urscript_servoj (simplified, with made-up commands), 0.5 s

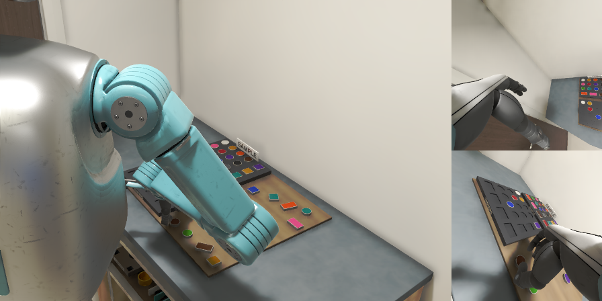R joints -1 40 -42 123 -9 -80 73, 334 -232 29, 0 0 -100, 94 -34 0, 17, tips 17 24 106, 17 70 108, 7 43 74. L joints 117 1 -59 70 66 -113 60, 473 -8 598, 0 0 -100, -100 0 0, 96, tips 15 12 123, 21 -106 124, 4 -106 125. Torso joints 437. Base. Camera -668 -440 830, 86 7 -51, 10 -99 3
right: servoj([-0.0102, 0.6927, -0.7244, 2.1455, -0.1616, -1.3952, 1.2827])
right: rq_move(209)
right: set_thumb([0.017, 0.024, 0.106])
right: set_index([0.017, 0.070, 0.108])
right: set_middle([0.007, 0.043, 0.074])
left: servoj([2.0393, 0.0171, -1.0330, 1.2209, 1.1483, -1.9714, 1.0556])
left: rq_move(0)
left: set_thumb([0.015, 0.012, 0.123])
left: set_index([0.021, -0.106, 0.124])
left: set_middle([0.004, -0.106, 0.125])
set_torso([0.437])
set_base([0.000, 0.000, 0.0000])

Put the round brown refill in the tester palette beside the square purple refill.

right: servoj([-0.0177, 0.6900, -0.7303, 2.1159, -0.1721, -1.3615, 1.2885])
right: set_thumb([0.017, 0.025, 0.106])
set_base([0.000, 0.000, -0.0001])
